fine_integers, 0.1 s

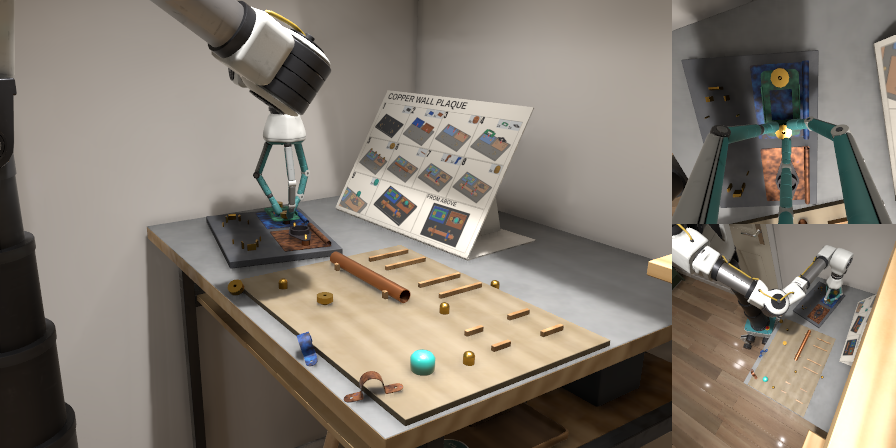R 580 20 44, 0 0 -100, 48 -88 0, 17, tips 0 -15 198, 14 3 199, -11 11 199. Base. Camera -274 -927 406, 69 66 -29, 69 -73 -1
58027,1981,4380,-30414,-7695,-5,1708,0,-1497,19839,1389,305,19869,-1105,1106,19914,0,0,0

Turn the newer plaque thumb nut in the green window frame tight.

57970,1895,4462,-30623,-6760,5,2367,100,815,18948,-2405,192,18368,1003,-2086,18312,-17,3,-1
